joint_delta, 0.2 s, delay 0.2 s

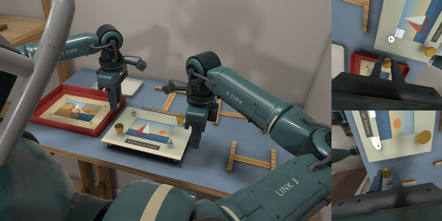R joints 89 42 -82 99 -90 98 -36, 473 -187 71, 0 0 -100, 100 4 0, 24. L joints 90 17 -83 66 -92 97 -38, 562 86 71, -1 0 -100, -100 -5 1, 24. Torso joints 327. Base. Camera -81 -269 546, 79 24 -57, 30 -95 2

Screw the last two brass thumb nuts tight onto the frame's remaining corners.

R513490512491512522190497 L512492510490503516960497 B500500500
